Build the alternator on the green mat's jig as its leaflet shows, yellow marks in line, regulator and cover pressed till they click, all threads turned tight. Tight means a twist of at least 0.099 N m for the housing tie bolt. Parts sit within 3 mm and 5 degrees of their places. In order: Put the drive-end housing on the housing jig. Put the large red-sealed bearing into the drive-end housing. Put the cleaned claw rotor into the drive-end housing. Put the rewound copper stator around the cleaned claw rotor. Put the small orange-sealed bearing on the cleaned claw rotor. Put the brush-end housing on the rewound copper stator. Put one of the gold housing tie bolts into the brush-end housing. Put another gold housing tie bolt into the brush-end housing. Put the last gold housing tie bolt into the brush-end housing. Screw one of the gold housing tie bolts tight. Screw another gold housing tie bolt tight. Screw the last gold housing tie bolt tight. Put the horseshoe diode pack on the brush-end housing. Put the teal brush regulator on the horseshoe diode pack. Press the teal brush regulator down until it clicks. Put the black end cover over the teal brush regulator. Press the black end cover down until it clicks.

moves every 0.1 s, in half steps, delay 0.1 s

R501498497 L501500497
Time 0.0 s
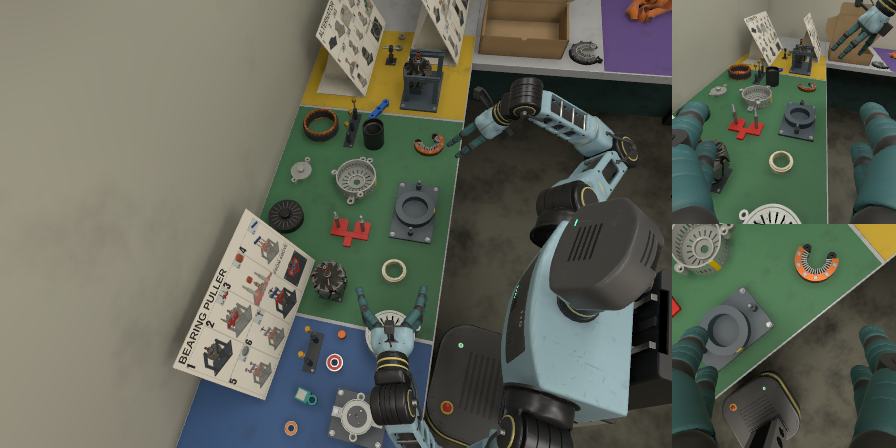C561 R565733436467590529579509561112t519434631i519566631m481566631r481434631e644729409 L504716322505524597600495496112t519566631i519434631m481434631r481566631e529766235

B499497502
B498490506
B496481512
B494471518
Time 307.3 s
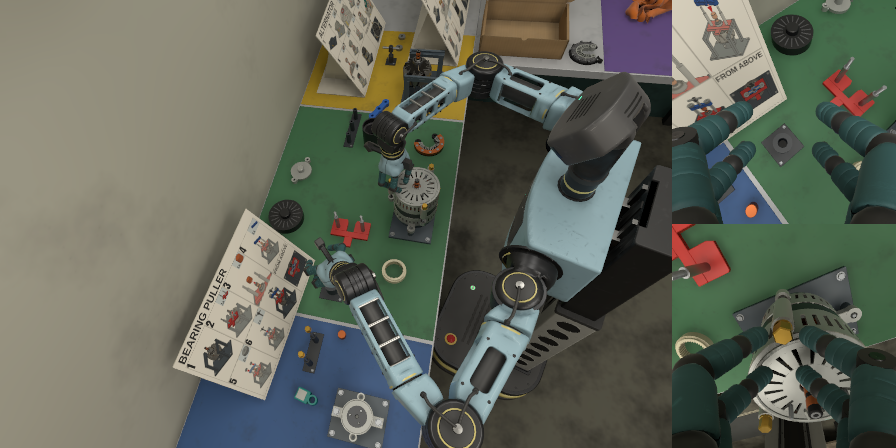C561 R513755419508600496559499581022t518481630i519519630m481518631r481482630e572707465 L464740354461574554581500558047t519532631i519468631m481468631r481532631e526705259

Rt500500501
R504500498
hold
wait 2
R506498508500458500500
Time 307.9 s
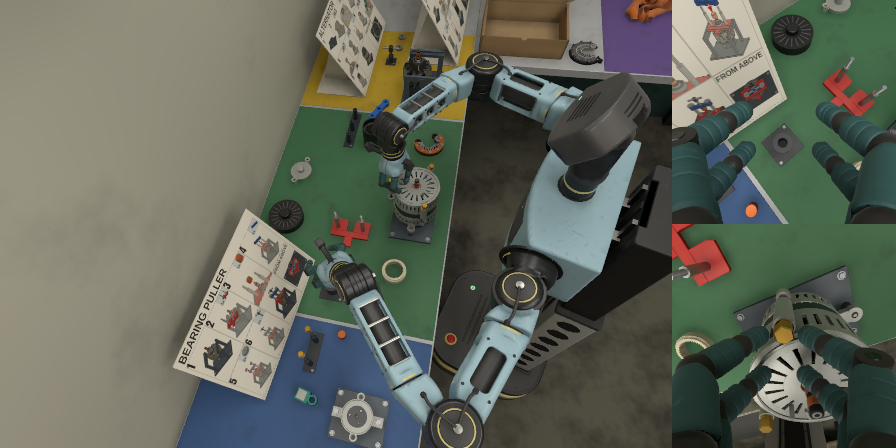C561 R513756419508600496559499581021t519481631i519518631m481518631r481481631e572707465 L464740354461574554581500558047t519532631i519468631m481468631r481532631e526705259

R508496512500422500500t500506500i500494500m500496501r500506500
R508500512500428500500
R505504506t500506499i500494499m500495500r500506499
Rt500506500i500494500m500494500r500506500
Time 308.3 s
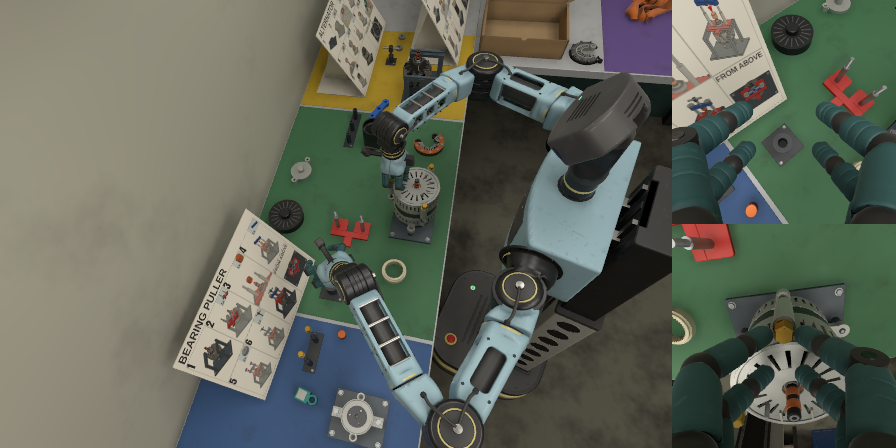C561 R514755420509600498531499595013t519485632i519515632m481516631r481485631e572707465 L464740354461574554581500558047t519532631i519468631m481468631r481532631e526705259

Rt500501500i500499500m500494500r500506500
Rm500494500r500505500
Ri500499499m500494500r500506500
Rt500502499i500497499r500503500
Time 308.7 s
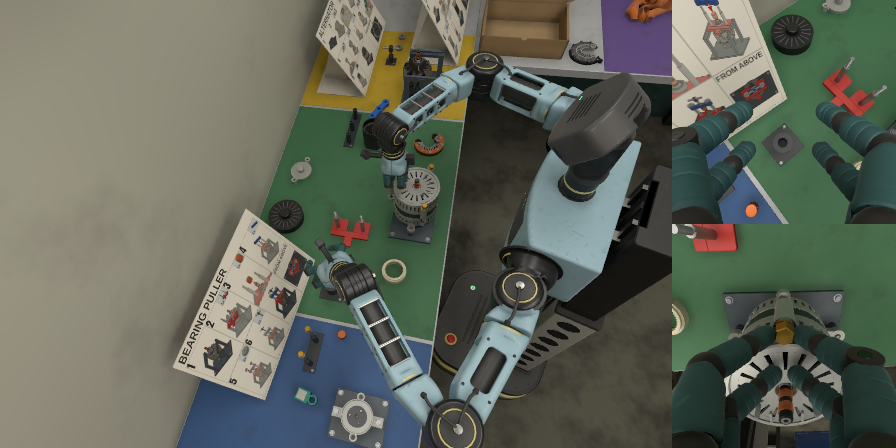C561 R514756420509600499525499597012t519486632i519514632m481510631r481491631e572707465 L464740354461574554581500558047t519532631i519468631m481468631r481532631e526705259

Rt500511496i500484494m500488494r500512494
Rt500519491i500473486m500477485r500523485
R503500501498502501500t500524486i500465478m500470477r500531477
Rt500524487m500471479r500529479
Rt500523488r500529479
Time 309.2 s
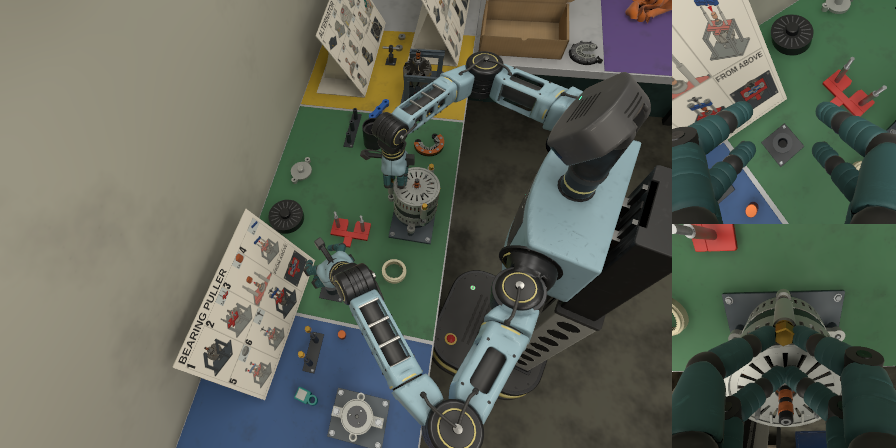C561 R514756420509600498526499597008t519488631i519512631m481505630r481496630e572707465 L464740354461574554581500558047t519532631i519468631m481468631r481532631e526705259

R503498501500500500500
hold
hold
R500498496500536500500
R498496490500574500500
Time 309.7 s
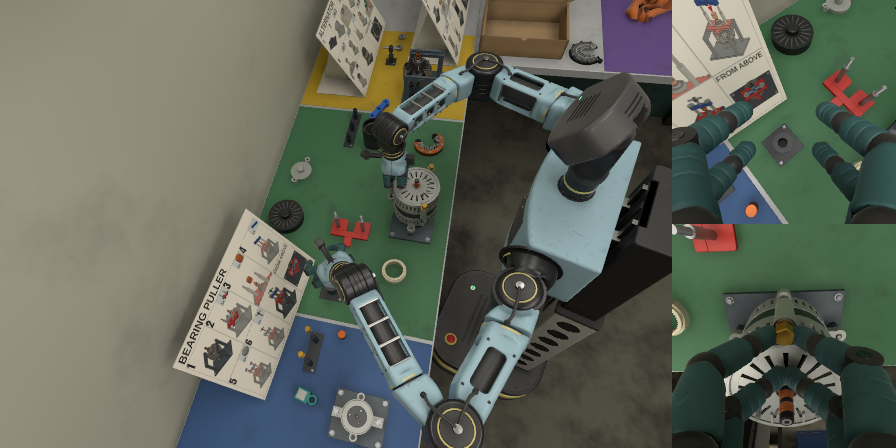C561 R514756420509600498527499596007t519489631i519512631m481505630r481496630e572707465 L464740354461574554581500558047t519532631i519468631m481468631r481532631e526705259

R494496487500602500500
R494494487500604500500
R498494490500576500500
hold
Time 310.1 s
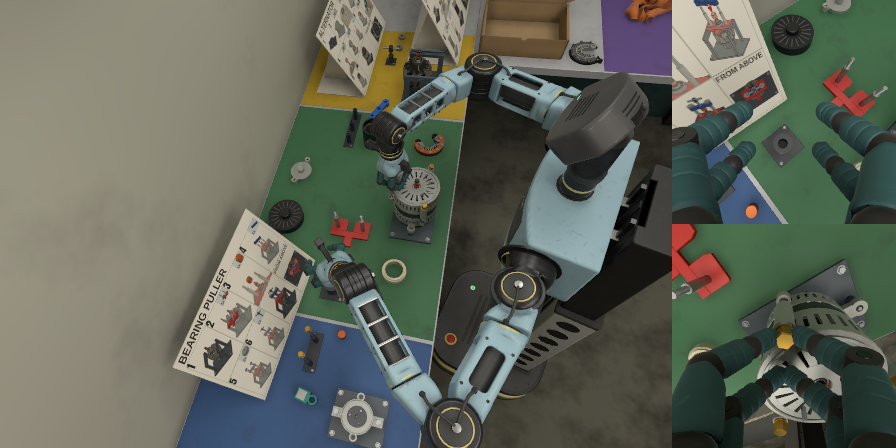C561 R512756419507600494574499568008t517488631i519512631m481505630r481496630e572708465 L464740354461574554581500558047t519532631i519468631m481468631r481532631e526705259

hold
hold
hold
R506496495498512501500e501490502
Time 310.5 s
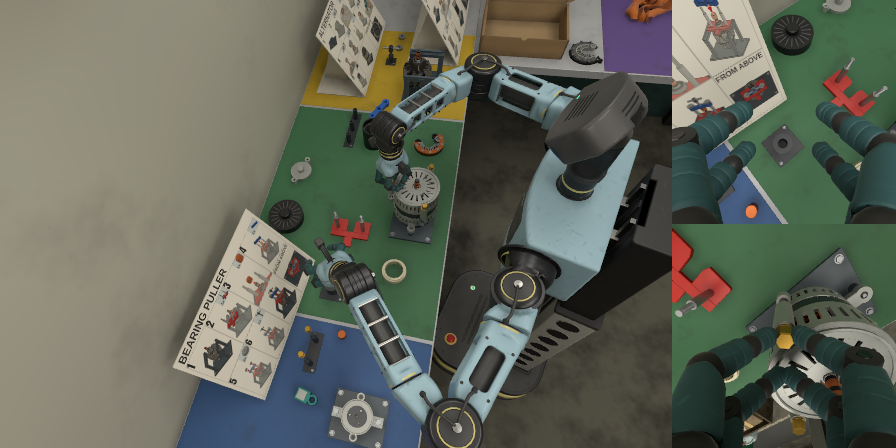C561 R512756418506600493581499559008t518488631i519512631m481505630r481496630e572708465 L464740354461574554581500558047t519532631i519468631m481468631r481532631e526705258

R506496493500522500500e500490500
R507496492500520500500e500494500
Re499504498
hold
